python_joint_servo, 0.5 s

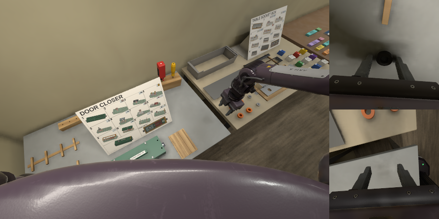R joints 90 50 -124 83 -56 4 13, 495 -340 122, 0 0 -100, -93 -37 0, 58. L joints 47 90 -128 113 -20 -16 126, 64 385 16, -18 -10 -98, 49 -87 0, 52. Torso joints 926. Base. Head 0 60. Camera 121 1 770, 50 0 -87, 0 -100 0
right.servo_j([1.565, 0.869, -2.161, 1.442, -0.979, 0.069, 0.221])
right.gripper.move(0.058)
left.servo_j([0.819, 1.569, -2.240, 1.969, -0.342, -0.281, 2.206])
left.gripper.move(0.052)
torso.move(0.926)
base.move(0.000, 0.000, 0.000)
head.move(0.000, 1.049)

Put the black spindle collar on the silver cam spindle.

right.servo_j([1.565, 0.869, -2.161, 1.443, -0.979, 0.068, 0.221])
left.servo_j([0.819, 1.566, -2.238, 1.968, -0.345, -0.280, 2.208])
left.gripper.move(0.000)
head.move(0.000, 1.047)
